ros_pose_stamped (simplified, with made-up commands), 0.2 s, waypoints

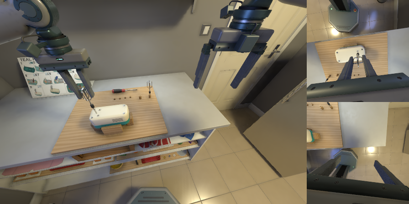R 452 -224 1194, 0 0 -100, 0 -100 0, 128. L 462 278 1136, 0 0 -100, -20 98 0, 34. Base. Camera 138 0 1401, 73 0 -69, 0 -100 0
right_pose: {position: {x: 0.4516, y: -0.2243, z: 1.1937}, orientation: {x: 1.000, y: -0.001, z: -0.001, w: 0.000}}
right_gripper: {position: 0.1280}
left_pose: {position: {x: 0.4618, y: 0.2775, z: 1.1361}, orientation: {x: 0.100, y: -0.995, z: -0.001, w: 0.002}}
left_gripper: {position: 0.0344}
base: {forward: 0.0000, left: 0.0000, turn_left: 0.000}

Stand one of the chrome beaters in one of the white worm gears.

right_pose: {position: {x: 0.4511, y: -0.2246, z: 1.1937}, orientation: {x: 1.000, y: -0.001, z: -0.001, w: 0.000}}
left_pose: {position: {x: 0.4617, y: 0.2772, z: 1.1178}, orientation: {x: 0.100, y: -0.995, z: 0.000, w: 0.002}}
left_gripper: {position: 0.0004}
base: {forward: 0.0005, left: 0.0003, turn_left: 0.000}
